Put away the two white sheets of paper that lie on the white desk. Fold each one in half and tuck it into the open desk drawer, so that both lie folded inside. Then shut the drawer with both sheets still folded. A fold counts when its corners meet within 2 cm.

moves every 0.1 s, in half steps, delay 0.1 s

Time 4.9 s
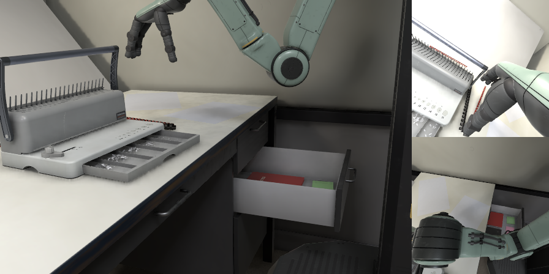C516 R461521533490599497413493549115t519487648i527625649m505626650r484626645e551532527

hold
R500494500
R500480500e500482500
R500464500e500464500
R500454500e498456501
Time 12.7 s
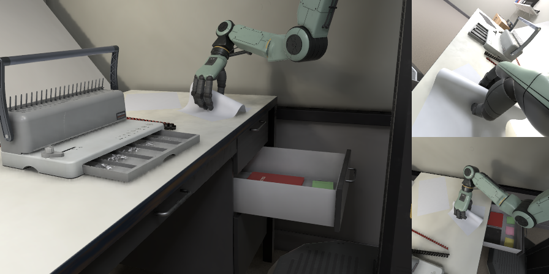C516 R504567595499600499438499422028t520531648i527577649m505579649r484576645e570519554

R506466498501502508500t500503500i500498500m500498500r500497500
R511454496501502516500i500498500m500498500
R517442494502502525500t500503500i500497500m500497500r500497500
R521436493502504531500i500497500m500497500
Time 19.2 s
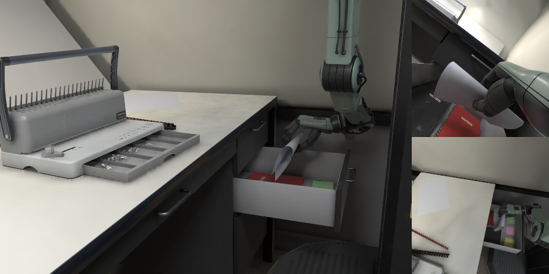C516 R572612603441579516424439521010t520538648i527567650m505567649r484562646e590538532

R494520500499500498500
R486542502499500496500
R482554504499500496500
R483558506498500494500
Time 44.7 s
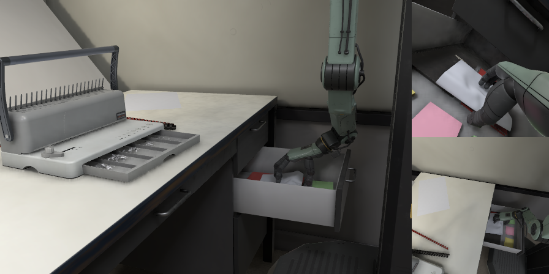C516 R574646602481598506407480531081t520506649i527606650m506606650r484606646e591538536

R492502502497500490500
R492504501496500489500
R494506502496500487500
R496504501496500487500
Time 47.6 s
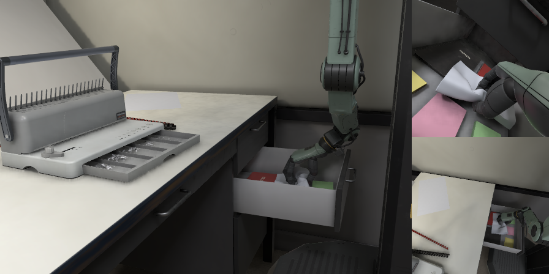C516 R580647600488599504406487532023t520535648i527576650m505579649r484574645e590538535

R499500498498500492500t499489501i500511501m500510501r500512501
R499500498496500489500t499480501i500520501m500519501r500519501
R500500500496500489500t500479500i500517500m500520500r500524500
R500498500496498487500t500484499i500520499m500517499
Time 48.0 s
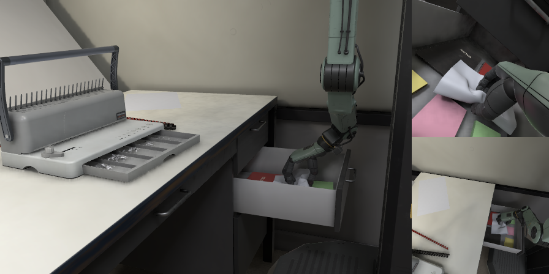C516 R581647600493600502405493532050t519521649i527589651m505592650r484588646e589538532

R502498499496500487500t500493499i500515498m500512499r500510499
R501498497496500487500t500498500m500508499
R504496499496500487500i500501500
R502498499496500487500i500496501r500501500
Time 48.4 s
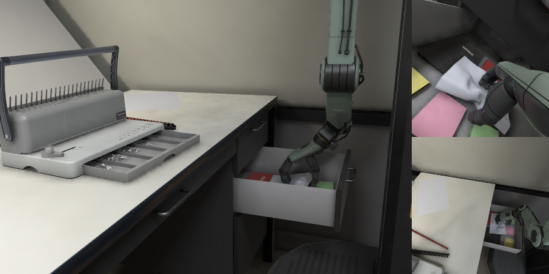C516 R582646600503600499405504531076t519510648i527607649m505605649r484602645e588538529

R502498499496500487500m500500501
R503498497496500487500i500496501m500499501
R504498499494500483500i500495500m500497501
R502496499493500479500i500495500m500497501
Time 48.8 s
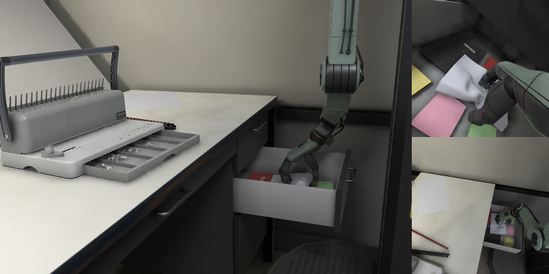C516 R582645600513599496406514531076t519511649i527605650m505606649r484602645e587538527

R499496498492500475500m500496501
R497494499489500474500i500497500
R496494499489500472500
R494492502490500470500i499500500
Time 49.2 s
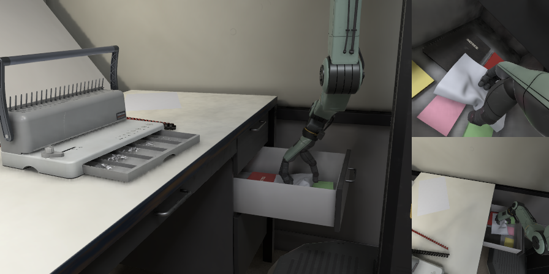C516 R583643599531594489410533530071t519511649i527599650m505601650r484602645e587538526

R492492502491500471500i500502500
R494494502493500479500
hold
Ri500502500
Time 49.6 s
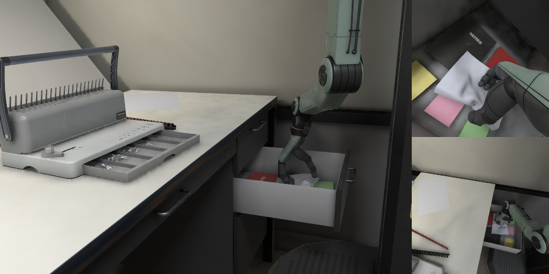C516 R582641599548586484418550528071t519511649i527601650m505601650r484602645e588538528

R500500500m500500499
hold
hold
R490502503502500506500
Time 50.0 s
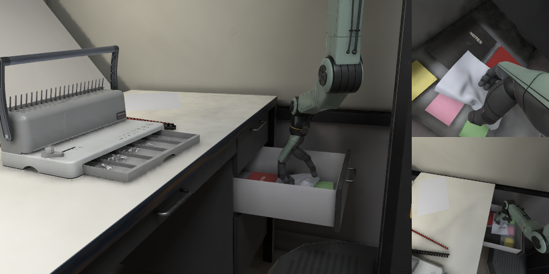C516 R582641599547587484418550528071t519511649i527601650m505601649r484602645e588538528

R480504504504500511500
R473506507506502517500
R466506507507504523500
R465508507510504524500i500502501
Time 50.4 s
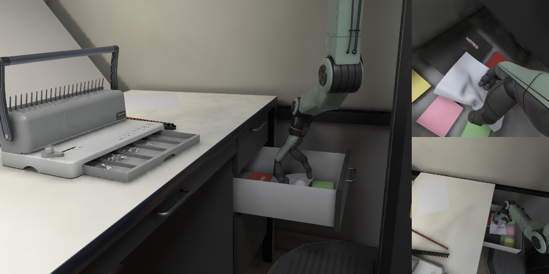C516 R576643601536593487413538531071t519511649i527601650m505601649r484602645e588538528

R465510507510504524500
R466508507508504525500i500503500
R470508506507504523500
R478508503508502516500i501504500
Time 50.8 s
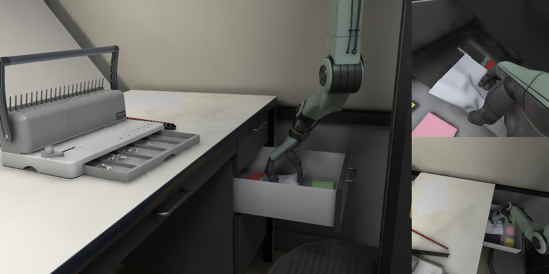C516 R568644603518598493408520535072t519510649i527601650m505601649r484602645e588538527

R486506502506502513500
R494506500504500511500
R501504497504500511500t500501500i500500499m500499501r500498500
R504492499504500511500t500505500i500496500m500495501r500495500
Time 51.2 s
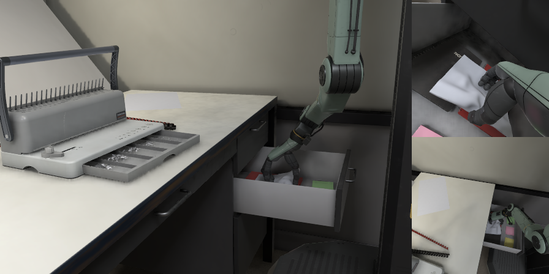C516 R566645603509600497407509536072t519511649i528603650m505601650r484602645e588538527

R504476499506500511500t500508500i499491500m500492500r500491500
R508462498506500511500t500511500i499489500m500489500r500490500
R513458494502500508500t500511500i500488500m500494500r500490500
R521460493501500504500i500495500m500495500r500495500
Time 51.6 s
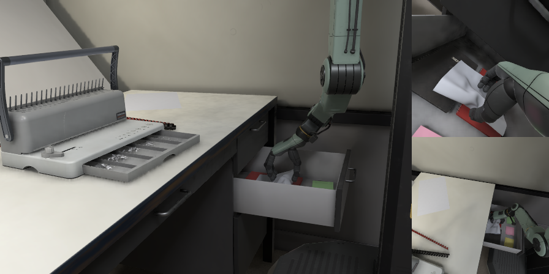C516 R567638603501600500407500536051t519521649i527591650m505591650r484591646e587538522

R528466489t500502500i500495500m500496500r500496500
R528478489t500498500i500499500m500499500
R522492491t500504499i500495499m500498499
R513498496t500501500i500499500m500499500
